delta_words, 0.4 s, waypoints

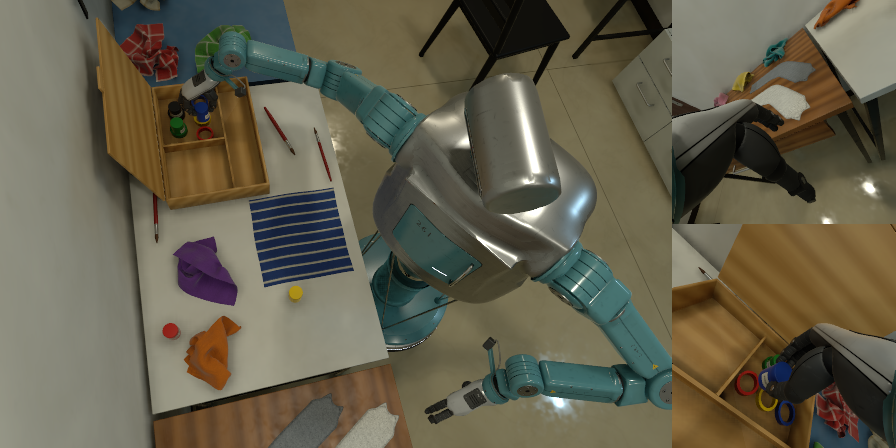R -231 1147 770, 1 100 0, -97 1 -25, 29, tips 15 23 124, 21 67 125, 4 69 125. L 420 1182 26, 0 100 1, 84 -1 54, 96, tips 15 12 123, 21 -106 124, 4 -106 125. Base. Camera 1275, 11 92 36, 99 -12 0

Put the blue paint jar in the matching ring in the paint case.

R left 23 down 23 away 84 cw 3 close 15t501513497i500492498m500494498 L right 0 B500500500
